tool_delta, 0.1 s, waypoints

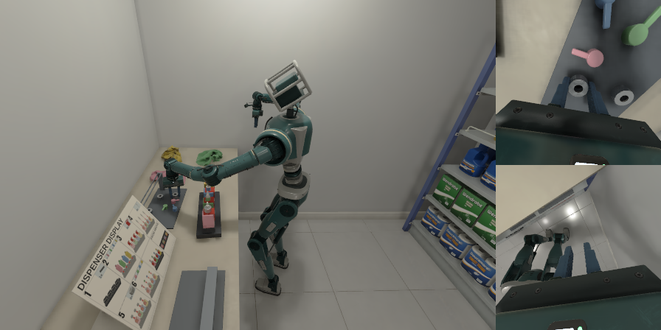R 81 602 1628, -1 100 0, 21 0 98, 22. L -398 860 1109, -1 100 0, -96 -1 -27, 33. Base. Camera 883, 2 50 87, 100 -4 0

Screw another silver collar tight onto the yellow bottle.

R501500500 L500500499500500500492 B499500500
